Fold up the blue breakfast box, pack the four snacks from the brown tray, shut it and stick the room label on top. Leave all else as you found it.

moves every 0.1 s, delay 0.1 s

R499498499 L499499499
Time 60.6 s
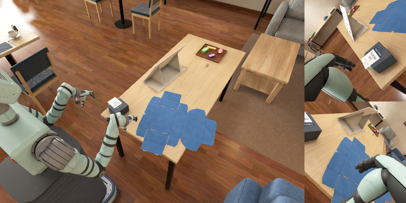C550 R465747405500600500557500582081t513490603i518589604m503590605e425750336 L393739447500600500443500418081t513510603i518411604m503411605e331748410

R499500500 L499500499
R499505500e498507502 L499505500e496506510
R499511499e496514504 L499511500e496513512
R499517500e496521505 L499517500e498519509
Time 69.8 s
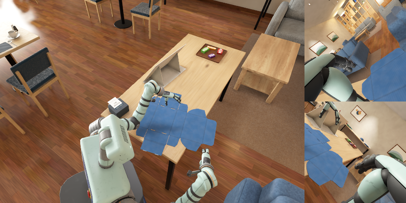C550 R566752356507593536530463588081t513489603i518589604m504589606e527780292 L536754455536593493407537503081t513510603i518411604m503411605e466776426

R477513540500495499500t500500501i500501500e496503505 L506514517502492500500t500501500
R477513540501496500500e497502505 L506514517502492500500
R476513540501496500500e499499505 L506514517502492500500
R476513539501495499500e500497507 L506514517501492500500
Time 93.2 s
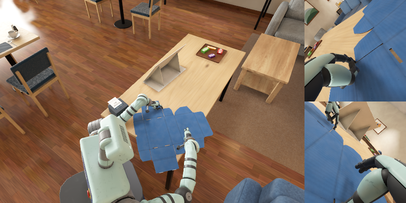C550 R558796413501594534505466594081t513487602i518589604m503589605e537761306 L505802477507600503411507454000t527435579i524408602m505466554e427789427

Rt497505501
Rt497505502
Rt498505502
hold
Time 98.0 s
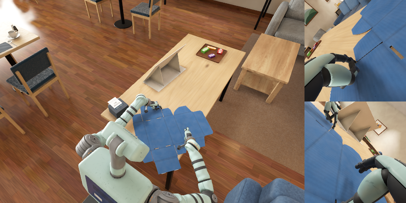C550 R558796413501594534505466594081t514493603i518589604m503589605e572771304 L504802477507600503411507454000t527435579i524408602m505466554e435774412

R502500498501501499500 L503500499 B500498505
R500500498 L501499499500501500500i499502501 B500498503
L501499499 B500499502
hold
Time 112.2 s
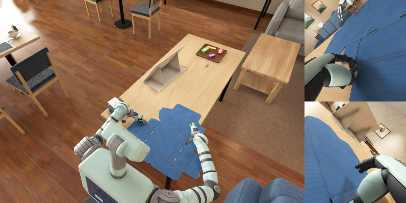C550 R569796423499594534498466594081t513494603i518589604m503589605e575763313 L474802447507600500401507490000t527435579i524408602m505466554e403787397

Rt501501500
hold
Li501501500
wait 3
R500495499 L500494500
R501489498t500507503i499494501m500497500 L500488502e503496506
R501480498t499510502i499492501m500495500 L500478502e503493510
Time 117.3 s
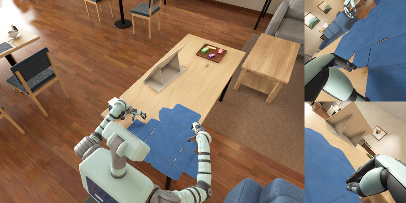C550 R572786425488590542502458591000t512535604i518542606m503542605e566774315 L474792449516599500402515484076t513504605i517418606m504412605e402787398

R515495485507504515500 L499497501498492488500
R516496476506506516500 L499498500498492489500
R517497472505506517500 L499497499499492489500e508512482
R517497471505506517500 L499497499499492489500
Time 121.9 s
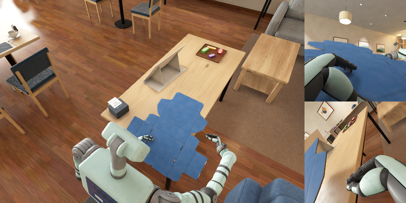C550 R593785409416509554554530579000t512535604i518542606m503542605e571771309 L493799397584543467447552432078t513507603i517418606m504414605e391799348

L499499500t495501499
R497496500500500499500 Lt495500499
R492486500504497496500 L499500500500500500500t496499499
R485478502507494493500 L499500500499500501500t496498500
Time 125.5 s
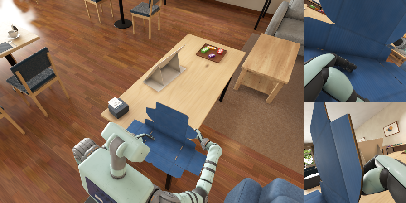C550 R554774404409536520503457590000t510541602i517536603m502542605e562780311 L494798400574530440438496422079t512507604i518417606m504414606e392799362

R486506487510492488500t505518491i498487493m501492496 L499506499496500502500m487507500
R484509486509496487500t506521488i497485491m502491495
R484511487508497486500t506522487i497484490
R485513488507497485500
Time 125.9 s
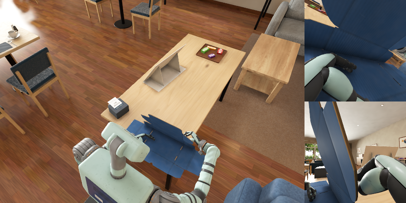C550 R548778399415549520489447584000t510542602i517535603m501542605e559783307 L494797400575529440438496421079t512507604i518417606m504414606e392799361

R486515491507497485500t506521488i497486491
R488515494507496485500t505514493i498491495m503494497
R490514494506497485500t503506498i500497499m502496499
R490512493506498485500t501498501i501501501m501499500 Lm487507499
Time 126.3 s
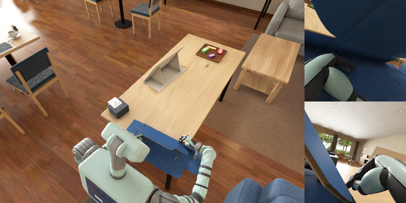C550 R544786395428566522472443578000t511543602i518535603m503543605e557786304 L494797400575529440438496421079t512507604i518417606m504414605e392799361

R490509492505500485500t500497501i501501501
R490507491504501485500
R490509491503501486500t499499500
R491511493502501487500t499499500i500499500
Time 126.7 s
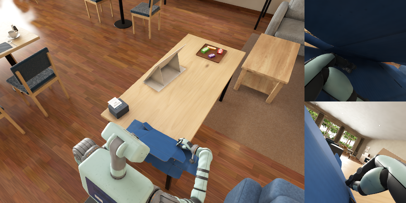C550 R541789392445579528460446574000t511541602i520538604m503542605e555788298 L494797400575529440438496421078t512507604i518416606m503416605e392799361

R494509496501500492500
hold
Lm488503501
Rt499498500m500499500
Lm487502501
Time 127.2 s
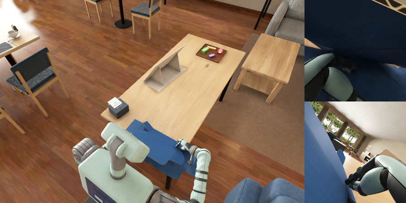C550 R541789391450581529457447573000t511541602i521539605m503542605e556789297 L494797400575529440438496421077t512507604i518416606m503417605e392799361

Ri500497499
Lm487501500
R496508501499500500500 Lm487500500
R500501507500498505500
R506495513502496510500 Lm487499500
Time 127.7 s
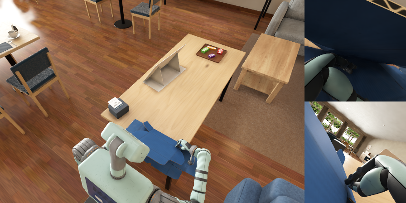C550 R541789391448581529458447573000t512540602i522539604m503542605e556788299 L494797400575529440439496421078t512507604i518416606m503417606e392799361

R512491519502499511500
R516491522501504511500 Lm487499499
R516494522501507511500 Lm487498499
R515498521500508510500 Lm487497499
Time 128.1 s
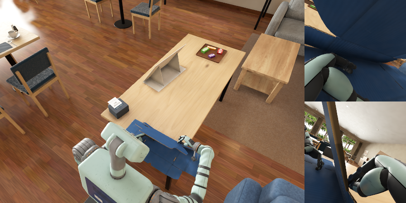C550 R546786400436570531468439572000t511540602i521538604m503542605e556786307 L494797400575529440438496421077t512507604i518416606m503417606e392799361

R515502521500508508500 Lm487497499
R515505520500508507500t500503499i499500500m500499499 Lm487497499
R510504513500506504500t500505499i498499500m501498499 Lm487496499
Rt501505498i498498499m501498498
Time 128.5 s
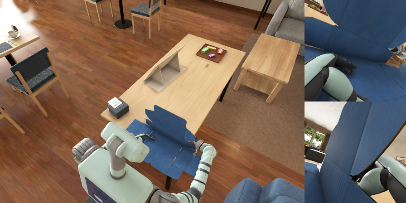C550 R552787409432562539484435575000t512541602i520538604m503542605e555785312 L494797400575529440438496421078t512507604i518416606m503417605e392799361

Rt501505498
Ri498497498 Lm487495499
Rt501507497i497495498m500496498 Lm487495499
Rt501500500i498500500m500498499
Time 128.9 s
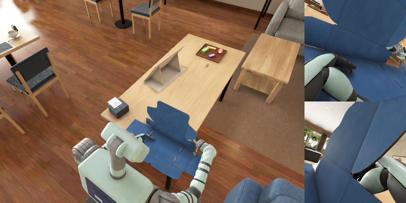C550 R552787409432562539484435575000t512542601i519538604m503542605e555785312 L494797400575529440438496421078t512507604i518416606m503416605e392799361

R501500501t500497501i499501500m500499500 Lm487494499
R501500502i500501500
Lm487493499
Rt500498500i501501500
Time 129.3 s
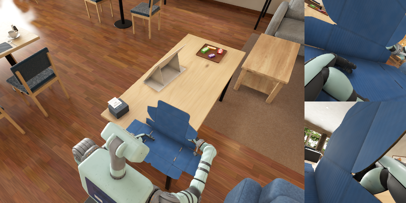C550 R553787409432562539485435575000t511540602i519539604m503542605e555785313 L494797400575529440438496421078t512507604i518416606m503416605e392799361

hold
R500500500i502502501 Lm487493498
Rt499498500 Lm487492498
hold
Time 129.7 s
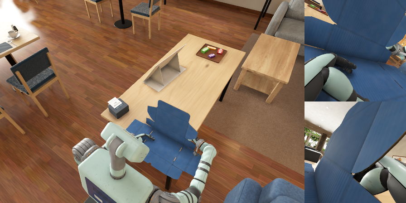C550 R553787409432562539484435575000t511540601i520539605m503542605e555785313 L494797400574529440438496421078t512507604i518416606m503416605e392799361

R505499497 L499499498498501503500t500493500i500502499m497503500
R515498492 L495484495500501502500i500502499m499504500
R522496489501501500500 L491477495505501500500t500494500i500501499m501505500
R522495487502501499500 L488481497512501498500t500494500i500498499m503505500e492497498
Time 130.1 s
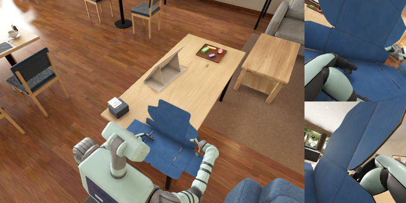C550 R559787407432562540485435575000t511540601i520539605m503542605e557784311 L492792399574531440437498422068t513500604i517421607m502419605e389798362

R521495486 L486488499515502496500t500494500i500497498m502505500e493498494
R522495486501501499500 L486492501516502496500t500494500i500495498m501505500
R523496488502501499500 L486493502517502496500t500494500i500492498m500505500
R523497488 L486492502517502495500t500495500m500505500
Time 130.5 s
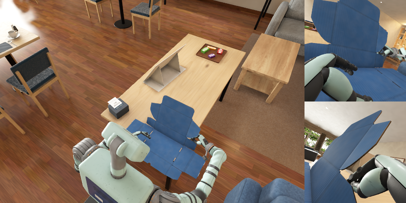C550 R570785401434562543485433573000t511540601i520539605m503542605e561781308 L485788400575542449436524427059t513492604i517417606m504425605e385796360

R522497488501501499500 L487492501517502495500t500495500m500505500
R522496487501501499500t498497500 L487492501517502495500t500495500m500505500
R522496487i501502500 L486493501517502495500t500496500m500505500
R522496488501500499500 L486493501517502495500t500497500m500505500e498499492
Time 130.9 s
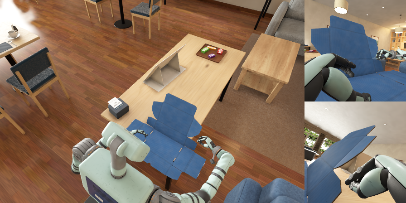C550 R579784396435562544485433572000t511539601i520539605m503542605e566778307 L480785401577548457437545437053t513488604i517413605m504431605e381795357

R514494487501501497500 L486493501517502495500t500497500m500505500e499500491
R500490483499502494500m500501500 L486492501517502495500t500497500m500505500e499500493
R489487481498502491500e497509477 L486493501517502495500m500505500
R485485480498501491500t498498500i502504501e497508477 L486493501517502495500t500498500m500505500
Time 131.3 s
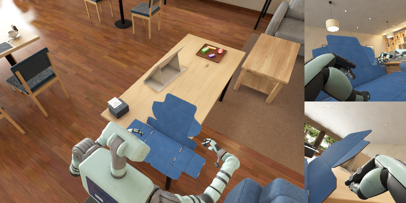C550 R580780388443569545480435574000t511539600i520538604m503542605e567779299 L473782402580552470440567456047t513484604i517413605m504437605e380795353

R485485481498501491500m500501501 L488494498517502495500t500498500m500505500
R485487481498501491500 L492498494517503495500t500498500m500505500
R484488483498501491500t497498501 L496501490517503495500t500498500m500505500
R483490487498501491500 L497503487517503495500t500498500m500505500
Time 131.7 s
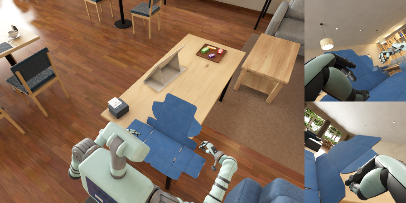C550 R575775381453577544474441576000t511539600i520538604m503542605e567781288 L471782400583552480444579475042t513483604i517413605m504443605e381795348

R481494494497499492500 L497504486517503495500t500498500m500505500
R478499504496498493500 L498504486516503495500t500497500m500505500
R477503510495498493500 L498504486516503496500m500505500
R476504512495497492500 L498504486517503496500t500497500m500505500e498498491
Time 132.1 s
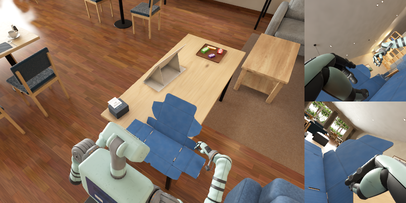C550 R566775382463585538466449579000t511539601i520538604m503542605e567780287 L470784394586550490450586499036t513480604i517413605m504449605e384795340

R476503512495497492500 L498504486517503495500t500497500m500505500e496497494
R476503512495498493500 L498504485517504495500m500505500e497497494
R476503512495498493500 L498504485517504495500t500497500m500505500e495497496
R475503511495498492500 L498504486516503495500t500497500m500505500e495497496
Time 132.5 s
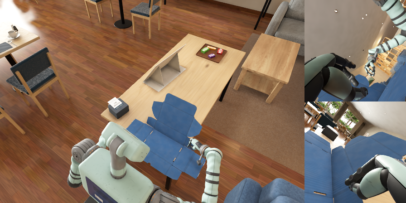C550 R556778387472591529457461581000t511539601i520538604m503542605e568779293 L469786388590544498457587525031t513477604i517413605m504455606e382794337

R476504512495498492500 L497504486516503495500t500497500
R476504512495498492500 L497504486517503495500t500497500
R476504511495498492500e498497521 L498504486517503495500e495497498
R476503511495497492500e497497522 L499504486517504495500t500497500e492496501
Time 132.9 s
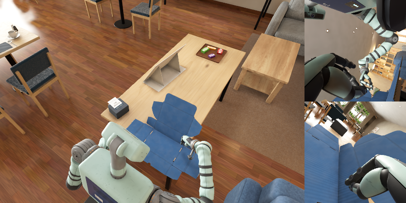C550 R544781393484597520450475583000t511539601i520538604m503542605e568777301 L469788382593535506467579551025t513474604i517413605m504458606e381793334

R476505511495498493500 L498505486517504495500t500497500
R478507511496499495500t498498500 L497504486516503496500t500497500
R480511509498499497500 L499509487516502495500t500497500e500499494
R482514508 L503519488517501494500t499497500e498499499
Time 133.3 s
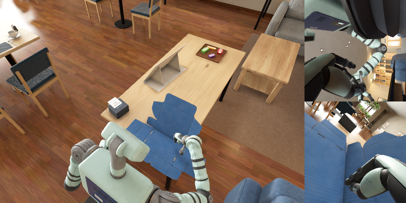C550 R535785398490598514447483583000t511539600i520538604m503542605e566777309 L468792376596525510475566571022t513470604i517413605m504458606e380792331

R483516508 L505526490517500493500t499497500e498500501
R484517508 L505528491516499493500t500497500e502501500
R484518508 L505528490516499493500t500496500e503502501
R484518508 L505528490516499493500e506503500
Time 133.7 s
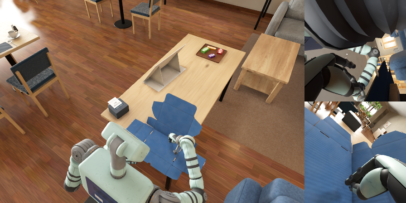C550 R528794402490598514447483583000t511538600i520539604m503542605e559782311 L471805372598510516481549585018t513466605i517413605m504458606e381792331

R487513505 L503521493513499495500t500496500
R494504502500500499500 L501509496t501495498i500505502m500502499
R499500500 Lt500499500i500501501m500500499
Lt500499500i500503500
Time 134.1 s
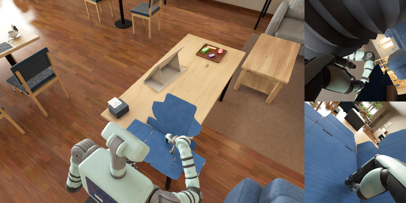C550 R526797403491599514446483583000t511538600i521539604m503542605e557784313 L472809371598505517482542589014t513464604i517415606m504458605e383793330

L500498500
hold
Li501498499m500501500
R499497498 L500499500i501497498
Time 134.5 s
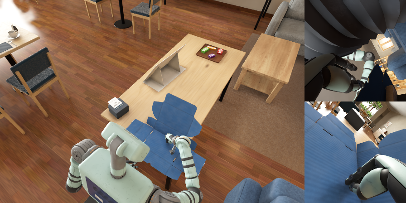C550 R526797403491599514446483583000t511538600i521539605m503542605e557784312 L472809371598505517482542589012t513464605i517421607m504458605e383793330

hold
Li500496498
Rm500499500 Lt501489496i500499500m500504498
Rm500499500 Lt499499500i500494498m500501500
Lt499501500i500497498
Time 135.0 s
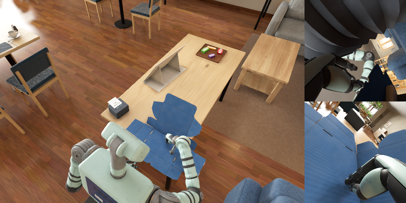C550 R526796403491599514446483583000t511538600i521540605m503542605e557783312 L472809371598506517482542589008t514460604i518420607m503459605e383793330

Ri500502501 Li500498498
Li500498499
Ri500501500
Li500497498
